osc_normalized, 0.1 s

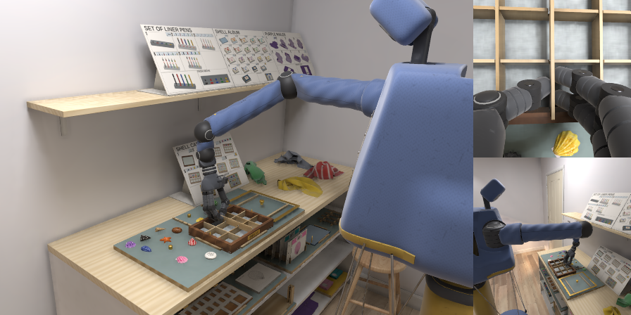R 719 -83 62, -37 11 -92, 17 98 5, 0, tips 0 -11 177, 15 9 178, -15 11 178. Base. Camera -80 1105 772, 50 -81 -30, -85 -53 3

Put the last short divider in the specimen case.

[-0.001, 0.001, -0.006, 0.000, -0.028, 0.000, 1.00, 0.000, 0.000, 0.000, 0.000, 0.008, 0.003, 0.000, 0.000, 0.000, 0.000, 0.000, 0.000]
